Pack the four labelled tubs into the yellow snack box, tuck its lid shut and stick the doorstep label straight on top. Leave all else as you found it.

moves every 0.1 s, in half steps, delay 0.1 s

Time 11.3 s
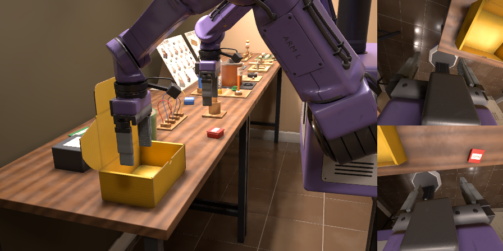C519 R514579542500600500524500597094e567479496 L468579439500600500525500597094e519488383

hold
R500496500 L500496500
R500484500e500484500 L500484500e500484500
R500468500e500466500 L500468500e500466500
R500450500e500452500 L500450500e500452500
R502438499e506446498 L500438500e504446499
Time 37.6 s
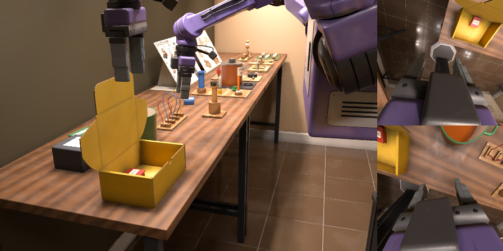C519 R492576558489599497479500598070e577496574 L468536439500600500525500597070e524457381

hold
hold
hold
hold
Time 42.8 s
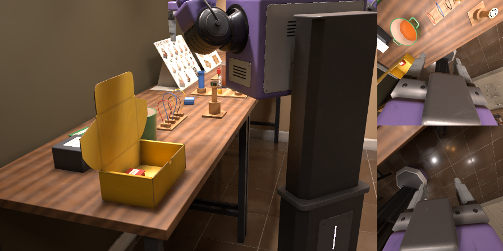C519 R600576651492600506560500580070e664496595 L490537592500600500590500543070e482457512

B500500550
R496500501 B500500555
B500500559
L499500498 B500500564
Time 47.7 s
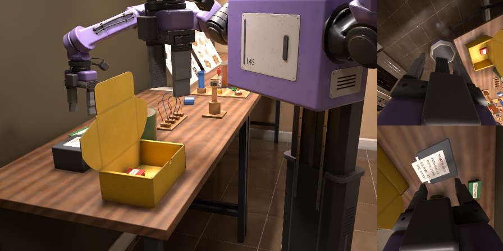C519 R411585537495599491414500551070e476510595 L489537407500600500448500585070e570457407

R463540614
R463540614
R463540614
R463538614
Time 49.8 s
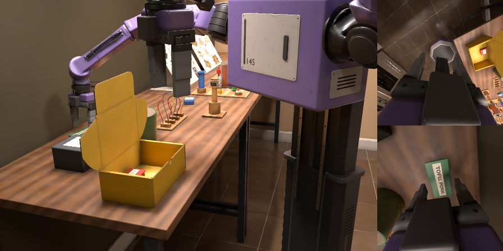C519 R396617584496600491412501547067e469517588 L489537407500600500448500585070e570457408

R500540500501500502497
hold
R500506500501500502497
hold
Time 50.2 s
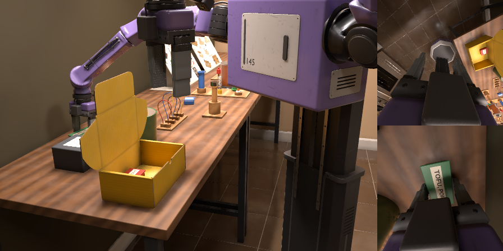C519 R396622584495600492412500547061e467519586 L489537407500600500448500585070e570457407

R500500500500500500497
hold
R500500500500500500497
hold
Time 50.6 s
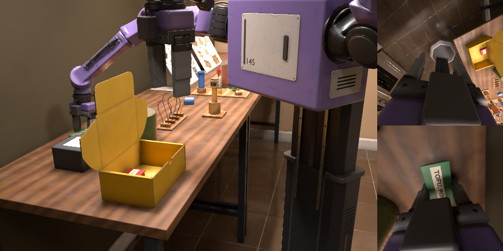C519 R396622584495600492412500547056e467519586 L489537407500600500448500585070e570457407

R502500499500500500497
hold
R500498500500500500497
R500488500
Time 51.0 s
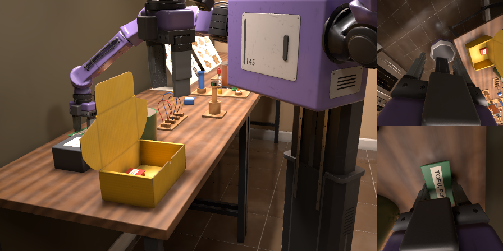C519 R396622584495600492412500547055e467519586 L489537407500600500448500585070e570457408

R500472500500502500497
R501444497500506500500
R507422491500514500500e540478547
R522408470498524501500e561498568
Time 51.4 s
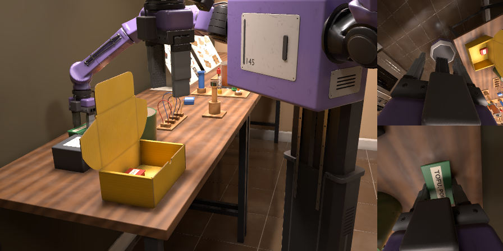C519 R396615583495600492413500550054e471516590 L489537407500600500448500585070e570457407

R538410444497534499497e579534579
R551418422499540498500e579568570
R554424410500544500500e567582549
R556424407501546502500e551566531
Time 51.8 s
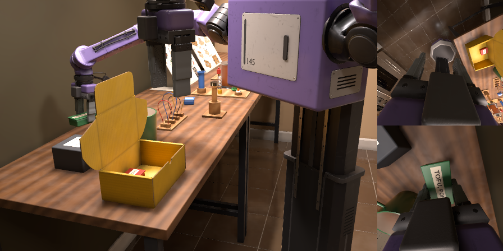C519 R403602574494600492424501565054e481521600 L489537408500600500448500585070e569457407

R556420407501546502500e533540517
R559418410500546500500
R559416410500546500500
R558420413499544498500
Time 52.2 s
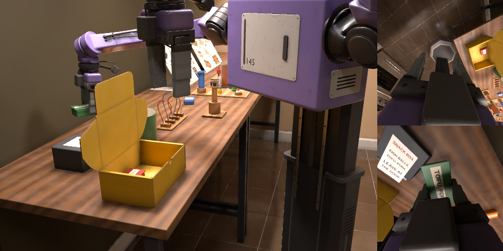C519 R412588558491599495444500583054e488530604 L489537407500600500448500585070e570457407

R554426418499540498500
R543442436499532498500
R531460453499522498500
R518480476499512498500
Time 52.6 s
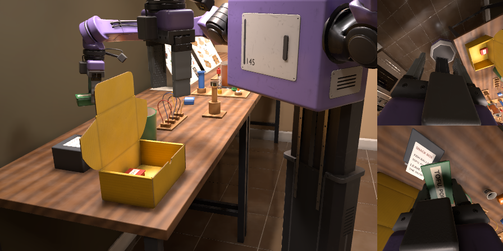C519 R420576545490599497465500594054e487527604 L489537407500600500448500585070e570457408

hold
R501496497500502500500
R500498500
hold
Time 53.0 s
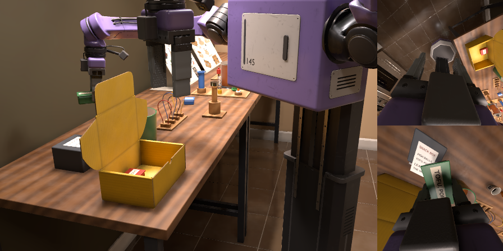C519 R421575543490599497468500595054e486526603 L489537407500600500448500585070e570457408

hold
B500500493
B501500481
B502500466
R500500504 L497500503 B503500453
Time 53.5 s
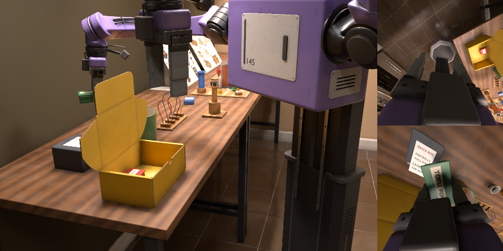C519 R423574546490599497470500596054e489526605 L487537409500600500450500586070e567457408

B504500442
R501500504 B504500433
L501498502 B504500428
R503498501 L501498502 B505500425
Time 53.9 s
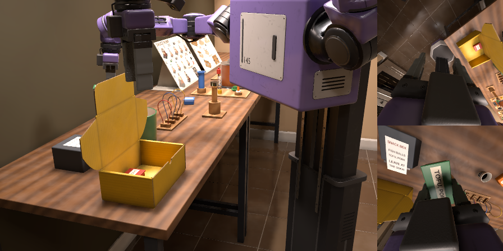C519 R432575573490599499489500599054e512526620 L470537426500600500467500594070e546457410

R503498501 B505500424
B504500426
B504500432
B504500440
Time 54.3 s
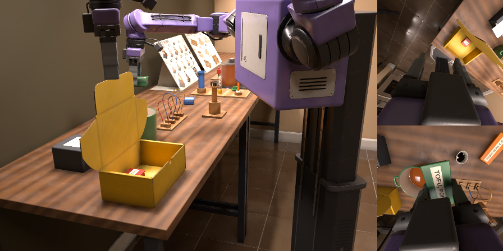C519 R448575599490599501509500600054e532526628 L456537448500600500486500599070e530457416

L503500497 B503500450
R499498496 B502500461
B502500475
R499498496 B501500489
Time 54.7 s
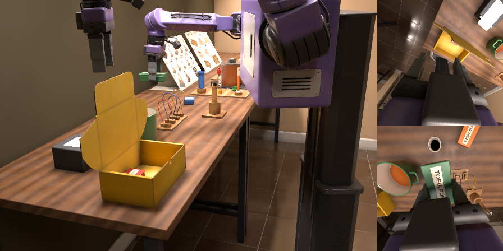C519 R465575617490599503525500597054e553526633 L448537467500600500502500600070e515457424

R499498496 L500500496
R499498496
hold
hold
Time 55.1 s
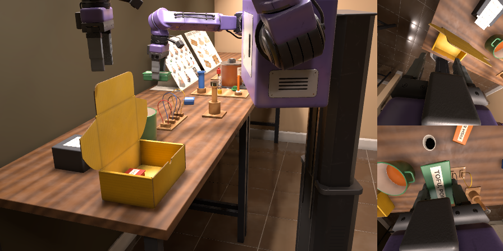C519 R466575618490599503526500597054e553526633 L447537468500600500503500600070e515457424

hold
hold
hold
hold
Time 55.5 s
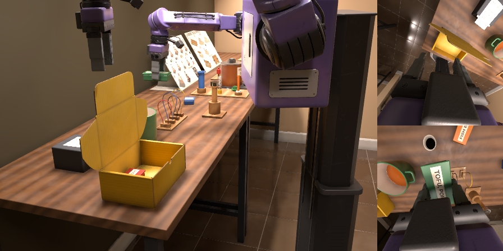C519 R466575618490599503526500597054e553526633 L448537468500600500503500600070e515457423

R503496486 L492498490501500502500
R506494467 L478498483500500504507
R511488435 L456496464500500511500
R515484408500502500500 L436496448500500515500
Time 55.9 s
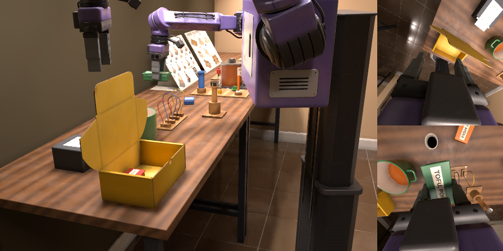C519 R466574613490599503526500597054e553525633 L444536465498600500504500600077e514457423

R519480385 L423492436500500517500
R521478373 L420492435500500517500
R523478368500502500500 L436494446501500514500
R524478370 L456496464500500511503
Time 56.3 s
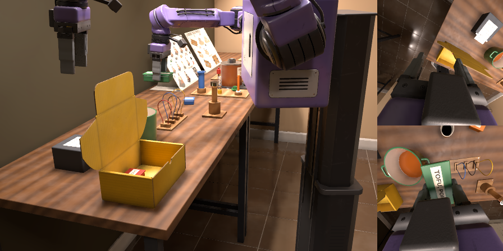C519 R469571595490599504527499596054e550521633 L433535456489599500504500600077e512459420

R526478371 L476496482500500506500
R526476371498502501500
R528476370
R528476370
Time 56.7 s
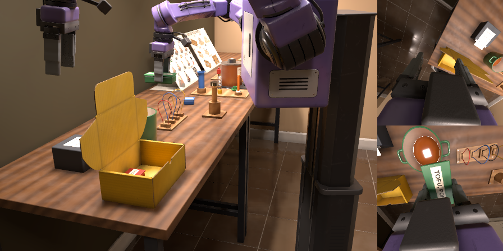C519 R473567573490599504528499596054e539509631 L428535453486599501503500600080e510461419

R530480370497502499500
R532484369e418414434
R531492367e412422419
R529500368e411432406
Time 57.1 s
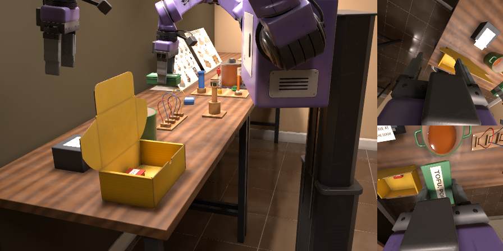C519 R479564548490599504529499596054e521490618 L428535453485599501504500600080e510461419

R519512368498502501500e406442393
R508524368e406458382
R496536370e408478375
R484544373497502499500e415496372
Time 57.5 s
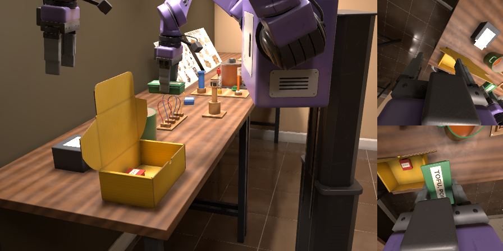C519 R481567528490599505530499595054e509482604 L428534453485599501504500600080e510460419

R473550377e422512374
R465554380e432526377
R461558384496502501500e440536382
R455560387e450546384
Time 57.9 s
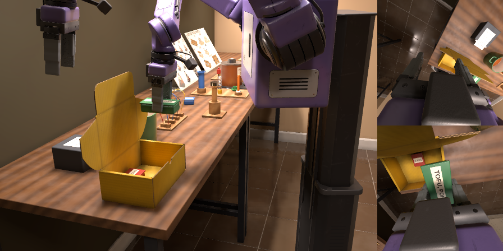C519 R475577505491600505532498595054e492484577 L428535453485599501504500600080e511461419

R451560388e458554388
R452560390e465560391
R452558394498502501500e474564396
R455554402e484564405
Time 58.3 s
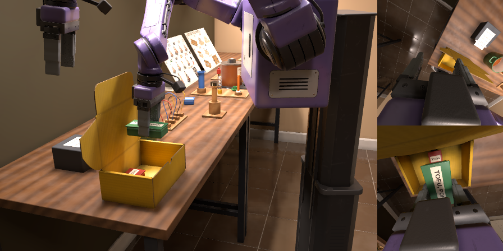C519 R468586489491600504532499595054e486491562 L428535453485599501503500600080e511461419

R463544422e492554426
R472530446e496540448
R484514472
R491506488
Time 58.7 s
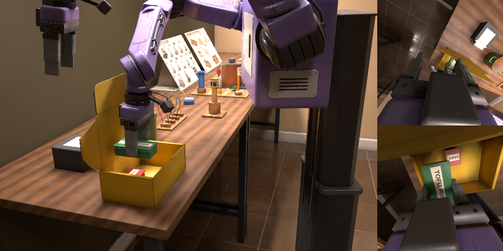C519 R462594476491600504533499594054e484502547 L428535452485599501504500600080e511461419

R497500497
hold
hold
R500514500
R502530499
